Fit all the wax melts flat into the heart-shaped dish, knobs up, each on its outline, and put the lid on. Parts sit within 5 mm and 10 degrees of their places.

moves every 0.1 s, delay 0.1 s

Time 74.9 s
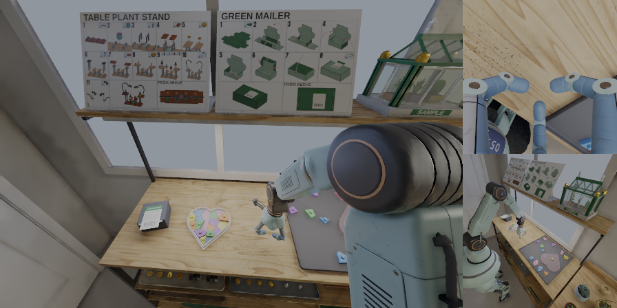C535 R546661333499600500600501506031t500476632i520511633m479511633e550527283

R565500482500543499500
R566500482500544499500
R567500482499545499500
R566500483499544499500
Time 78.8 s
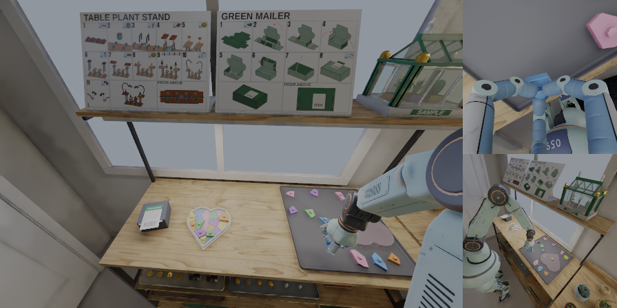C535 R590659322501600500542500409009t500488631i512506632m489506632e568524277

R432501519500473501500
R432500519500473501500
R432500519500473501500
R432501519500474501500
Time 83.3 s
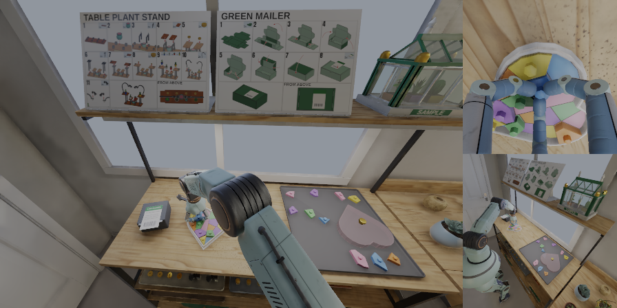C535 R458673358500600500579500562015t500485632i514507632m486508632e504565300

R506478498t500492500i507505500m493505500
R513471497500503500500t500495500m495503500
R528475493499506500500
R544483489499509500500
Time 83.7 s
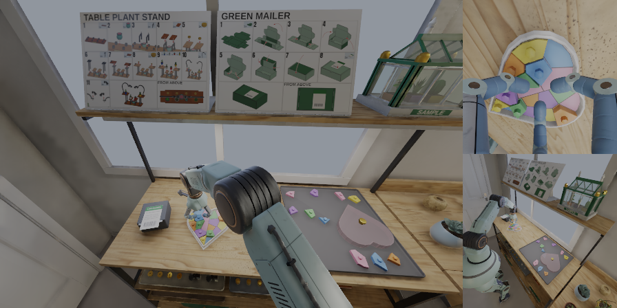C535 R464663356500600500582500557031t500476632i521512632m480512632e509555297

R557492486500511500500
R565498484500513500500
R568500483499514499500
R569500483499514499500
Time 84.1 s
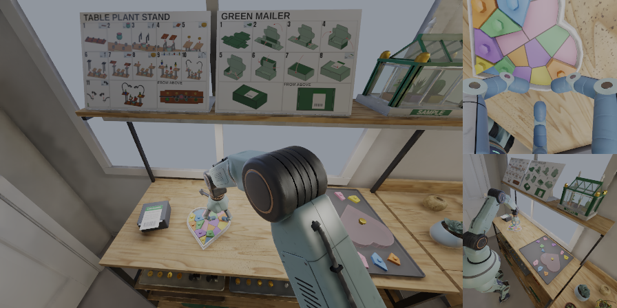C535 R491661350500600500591500541032t500476632i521512632m479512632e524541293

R570500483500514499500
R569500483500514499500
R569500483499514500500
R568500483499513500500
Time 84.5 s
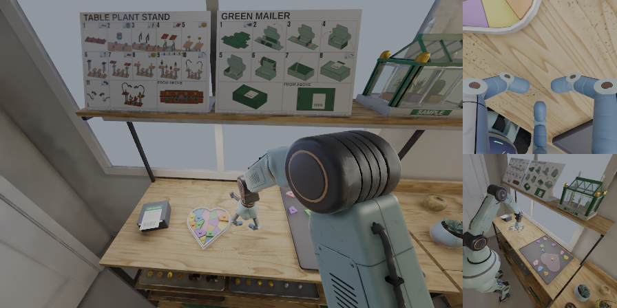C535 R522661343499600500598501521032t500476632i521512632m479512632e539532289

R570500483500513499500
R569500483500514499500
R570500483499514499500
R569500484499514499500
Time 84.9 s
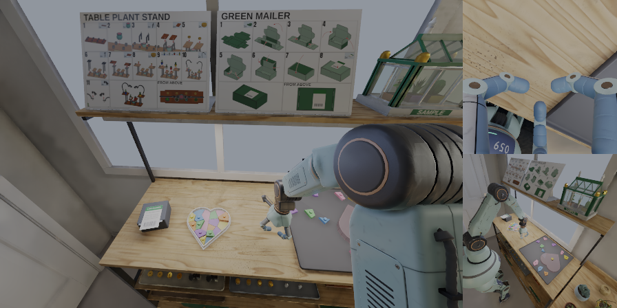C535 R553661335499600500600501500032t500476632i521512632m479512632e554528284

R569500484500514499500
R569500484500513499500
R569500484500514499500
R569500484499514499500
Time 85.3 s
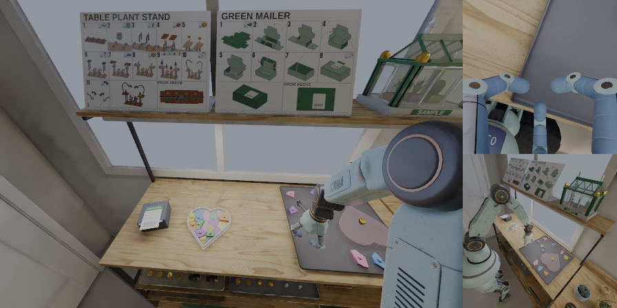C535 R583661328499600500598501478032t500476632i521512632m479512632e568527281

R570500484499514499500
R571500484500514499500
R570500484500513499500
R570500484499513499500
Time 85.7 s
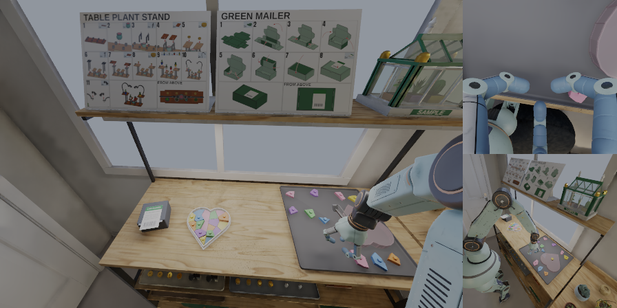C535 R614661321499600500591501458032t500476632i521512632m479512632e583529278

R568502484499513499500
R562505486500512498500
R549511489500510498500
R535515493500507499500
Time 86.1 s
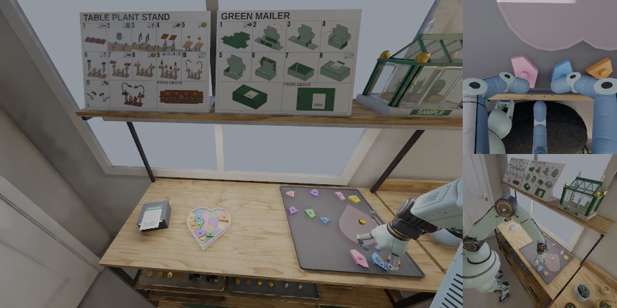C535 R640664314499600500582500443032t500476632i521512632m479512632e597535277

R520513497500504499500
R509509500
hold
R500501500
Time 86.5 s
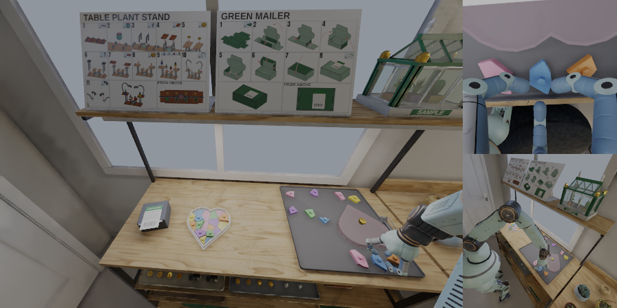C535 R646668314500600500580500440032t500476632i521512632m479512632e601539277

R500500500500500500500
hold
Rt500505500i496498500m504498500
R500504500
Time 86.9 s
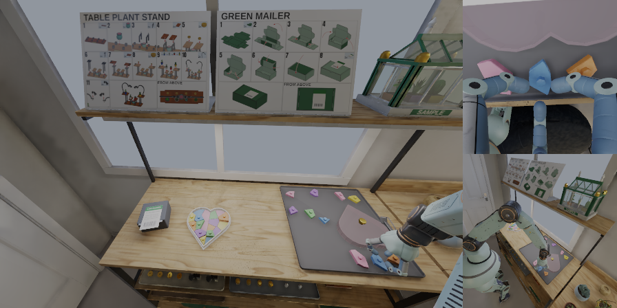C535 R646668314500600500580500440030t500477632i521512632m480512632e601539277

R500508500t500505500i496498500m504498500
R500511501i496498500m504497500
R500513501t500503500i496497500m504497500
R500512500i496497500m504497500
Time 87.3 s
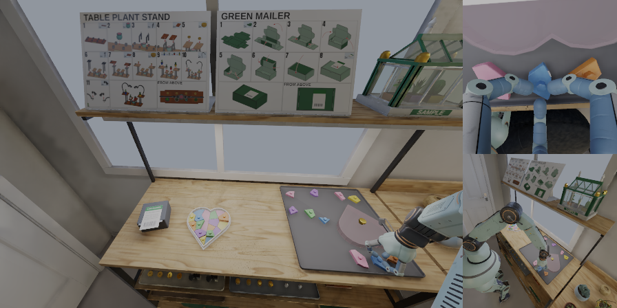C535 R646672314500600500580500440019t500483632i515509632m485509632e603542279

R501509500t500503500i496497500m504498500
R500505500t500503500i496498500m504498500
Rt500504500i496498500m504498500
Rt500504500i500501500m500501500
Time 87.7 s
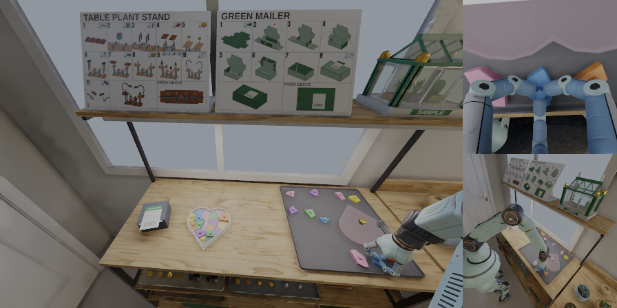C535 R646674314500600500580500440011t500487632i512507633m488507633e604543280

Rt500502501m499501500
Rt500501498i496498497m504498497
Rt500503497i492495495m508495495
Rt500505496i490494493m511494493
Rt500505497i491495494m509495494
R500499500
R500496500
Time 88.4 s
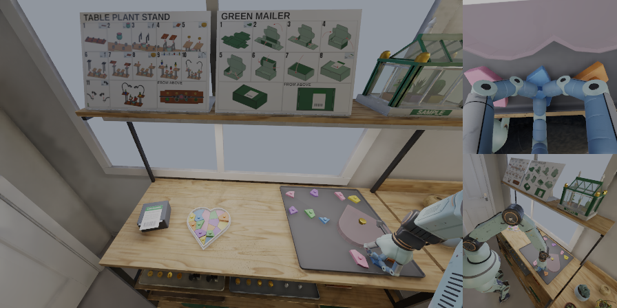C535 R646675314500600500580500440009t500488632i512506632m489506632e604543280

R499489500500499500500
R495477501500498500500
R487467504500496500500
R471468508500492500500
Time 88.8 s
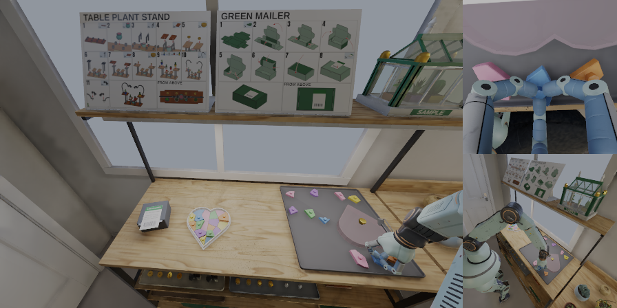C535 R644667314500600500581500441009t500488632i512506632m489506632e599537277

R456476513500487500500
R443487517499483500500
R434496519499481501500
R430500521500480501500
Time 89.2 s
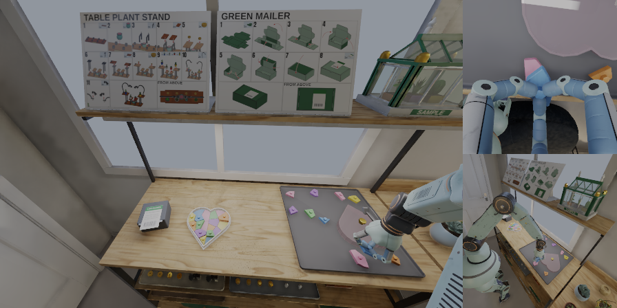C535 R623659320501600500592499460009t500488632i512506632m489506632e584529277

R430500521500479501500
R429500521500479501500
R428500521500479501500
R430500521500480501500
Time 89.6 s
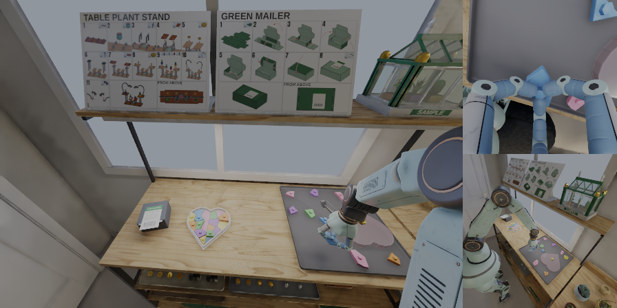C535 R592659329501600499600499490009t500488632i511506632m489506632e569527280

R430501521500479501500
R429501521500479501500
R429500521500479501500
R430500522500479501500
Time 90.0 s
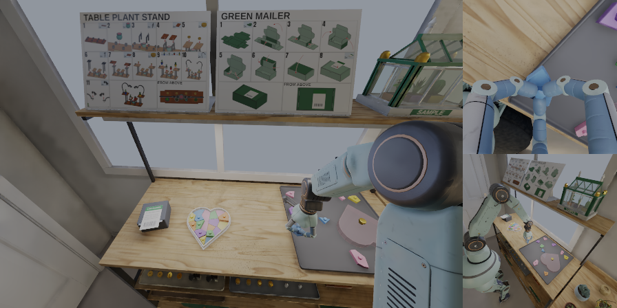C535 R561659337501600499598499522009t500488632i511506632m489506632e555528284

R430501522500480502500
R430501521500480502500
R429500521501479501500
R428500522501479501500
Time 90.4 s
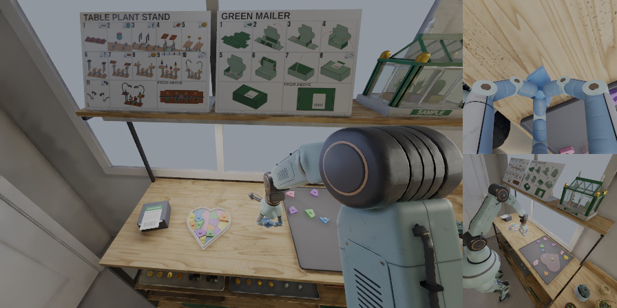C535 R531659346501600499586500551009t500488632i511506632m489506632e541532289

R429501522500479501500
R430501522500479501500
R430500522500480501500
R430500522500480501500
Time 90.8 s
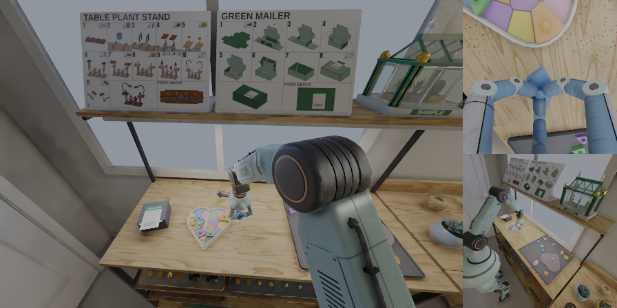C535 R500658355501600500566500575009t500488632i511506632m489506632e526542295

R429502521500479501500
R432505520501480501500
R438509519501482501500t500505496i491497495m509497495
R450515515500486501500
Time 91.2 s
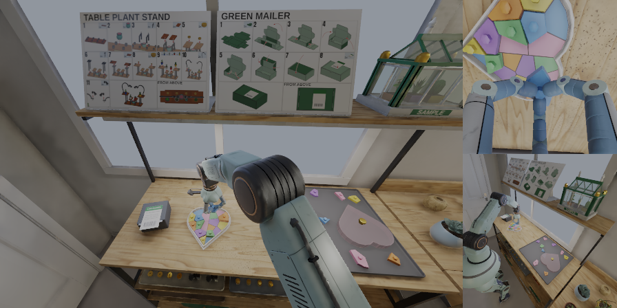C535 R470660363501600500540500591009t500488632i511506632m489506632e510559300

R465520511500490501500
R481517507501494501500
R493510503
R498504501
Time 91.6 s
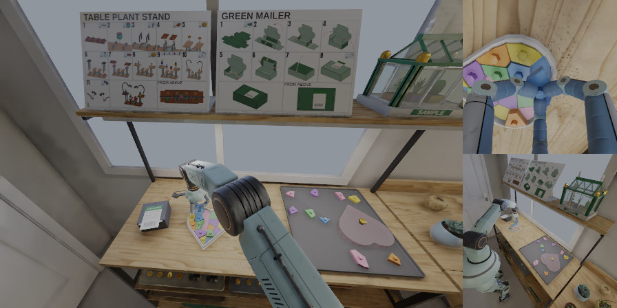C535 R456667367501600500528500596009t500488631i511507632m489506632e504571302

R500502500
hold
hold
hold
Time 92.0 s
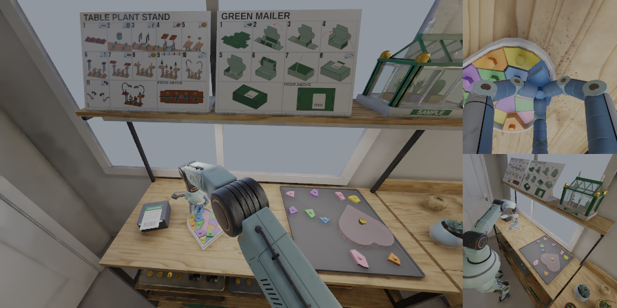C535 R456667367500600500528500596009t500488631i511507632m489506632e504571302

hold
R500501500
R500504501500499500500
R500505501
R500505500
R500505500
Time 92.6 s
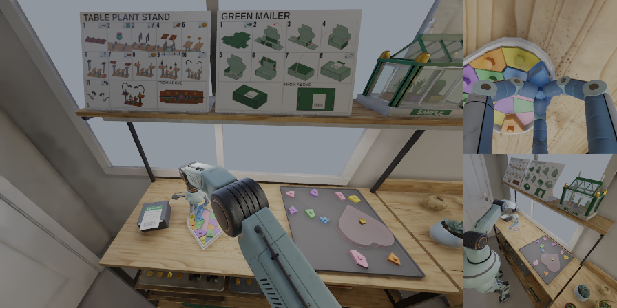C535 R456669367500600500527500596009t500488631i511507632m489506632e504572303

R500506500
R500506500
R500505500
R500505500
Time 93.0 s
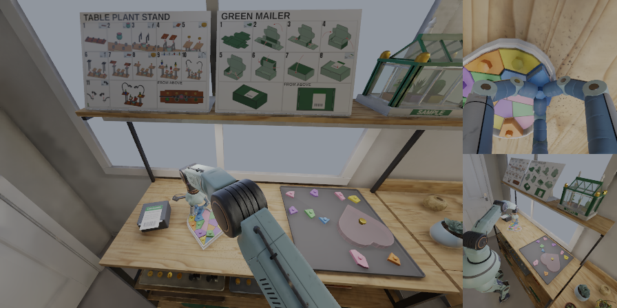C535 R456671367500600500527500596009t500488631i511507632m489506632e503574303

R500506500
R500506500
R500505501
R500504500
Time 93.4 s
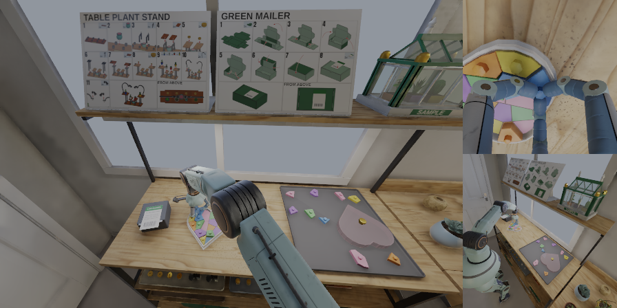C535 R456674367500600500527500596009t500488631i511507632m489506632e503575304

hold
hold
Rt500502499i495498498m505498498
R500500501t500499500i499500500m501500500
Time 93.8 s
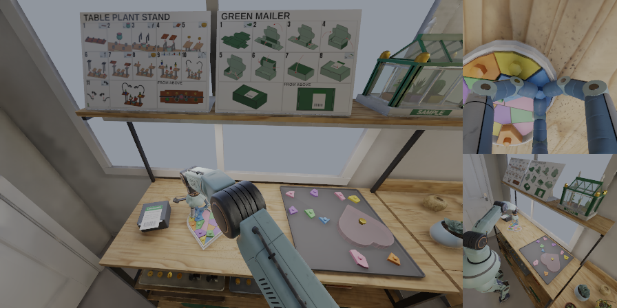C535 R456674367500600500527500596009t500488631i511507632m489506632e503575304

Rt500498500i502501500m498501500
R500499500t500496500i504502500m497502500
R500495500t500490501i509505500m491506500
R501489500t500491501i508505500m491506500
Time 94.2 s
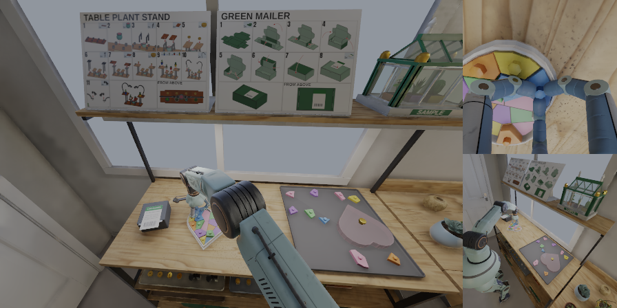C535 R456674367500600500527500596015t500484632i514508632m487507632e503575303

R506479498m493504500
R513471495m497501500
R528474491
R543483487499501500500
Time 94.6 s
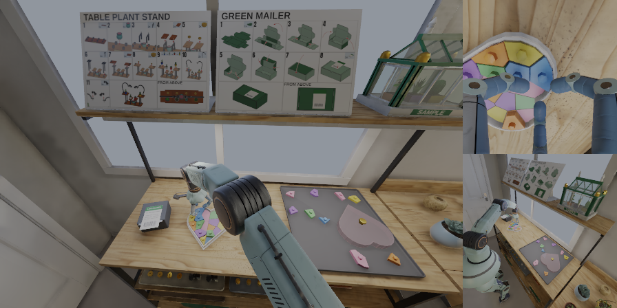C535 R460664366500600501527499596032t500476632i521512632m479512632e508563301

R557492483
R566497480500501499500
R568499478500502499500
R570500477
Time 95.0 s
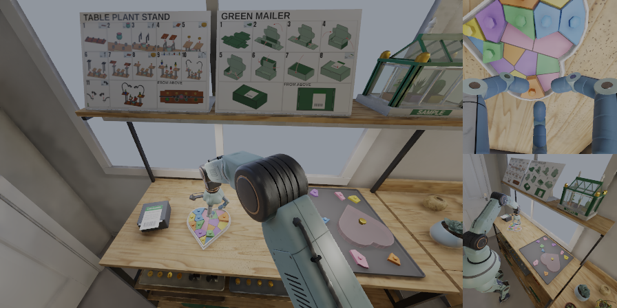C535 R486661359500600501529499596032t500476633i521512632m479512632e523545296

R571501478499501500500
R569500479499501500500
R569500478499501499500
R569500478499501499500
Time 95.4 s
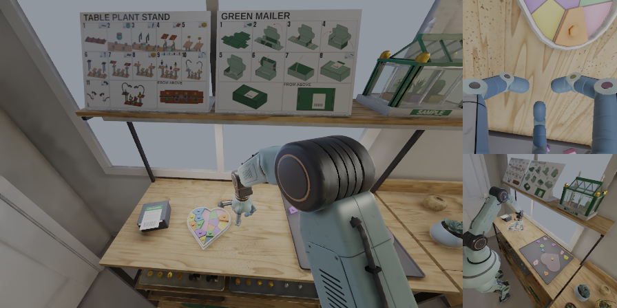C535 R517661349499600501531500595032t500476633i521512632m479512632e538534291

R569500479499502499500
R569500479
R571501478500501499500
R570500478500501499500
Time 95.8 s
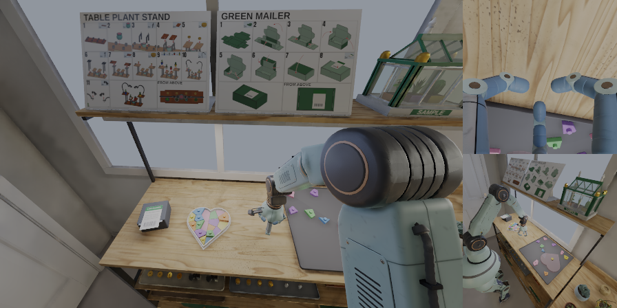C535 R547661340499600500533500595032t500476633i521512632m479512632e553529286

R569500479499502499500
R569500480
R571500480500501499500
R570500479500501499500
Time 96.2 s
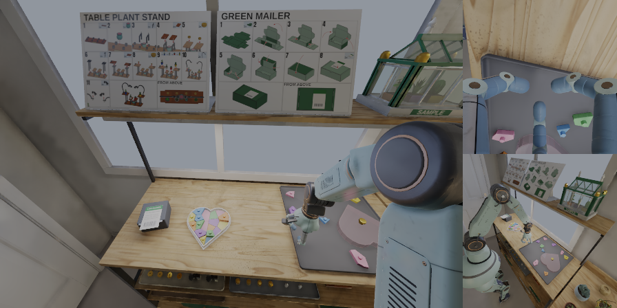C535 R578661331499600500535500594032t500476633i521512632m479512632e567527281

R569500479499501499500
R570501479499502499500
R568503480
R562505482500501499500
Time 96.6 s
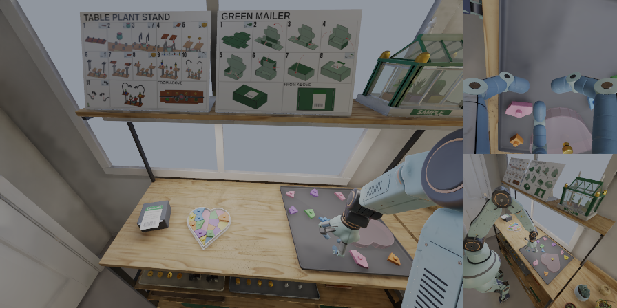C535 R608661322499600500537500593032t500476633i521512632m479512632e582529278

R551511486500501499500
R536516490
R520514495
R508508499
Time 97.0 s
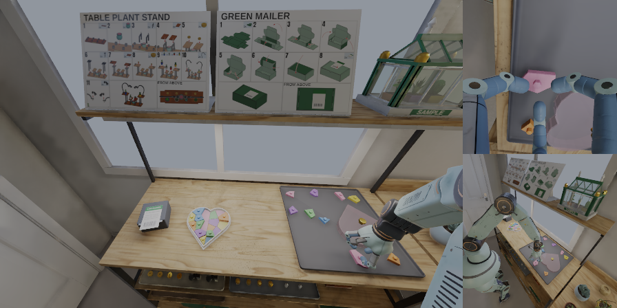C535 R628666316500600500538500593032t500476633i521512632m479512632e592534278

R502504501
hold
hold
hold
